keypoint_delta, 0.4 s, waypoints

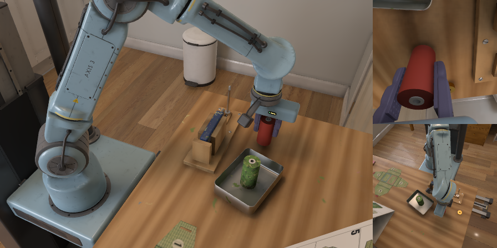R 174 544 588, -1 100 0, -91 -1 41, 35. Camera 1419, -1 67 74, 100 1 0

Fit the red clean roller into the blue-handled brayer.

R432374577468499515531500486
